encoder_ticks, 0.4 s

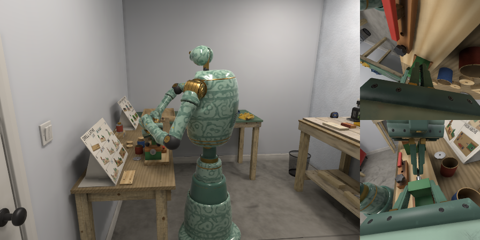R joints 86 9 -132 74 -11 44 -129, 389 64 84, -34 74 -58, 91 41 0, 49. L joints 13 31 -26 113 92 -99 6, 367 117 84, 5 -60 -80, 88 40 -25, 5. Torso joints 438. Base. Camera -365 1502 619, 35 -90 -24, -93 -36 -1
3026,2155,545,2895,1925,2551,578,49,2200,2395,1756,3337,3091,927,2112,5,438,0,0,2048

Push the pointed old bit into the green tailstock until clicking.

3024,2157,546,2893,1923,2554,576,39,2195,2398,1760,3337,3093,932,2105,0,438,0,0,2048
